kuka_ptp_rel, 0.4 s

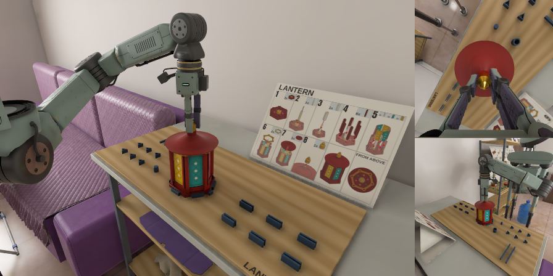R joints -36 106 64 108 65 109 160, 607 -152 216, -1 0 -100, 87 50 -1, 25. Torso joints 579. Base. Camera 147 -607 480, 69 59 -43, 65 -76 0

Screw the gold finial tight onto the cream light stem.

PTP_REL {A1 -0.11, A2 0.19, A3 -0.06, A4 0.42, A5 0.23, A6 -0.08, A7 0.04}
GRIP(34.9)
